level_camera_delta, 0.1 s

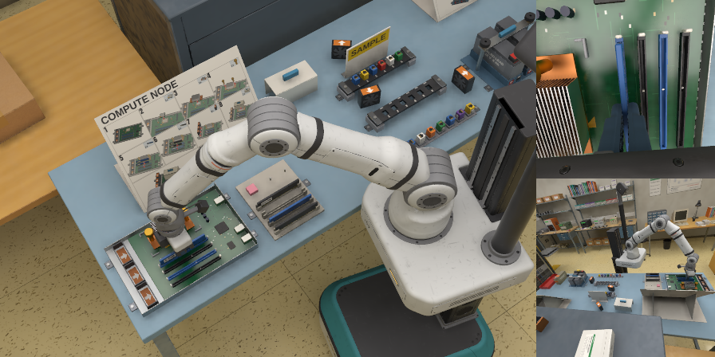R -321 1516 762, 0 100 0, 55 0 -84, 5. Base. Camera 1558, -5 84 54, 100 6 0

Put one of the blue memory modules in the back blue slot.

R500496500500500500515 B500500500
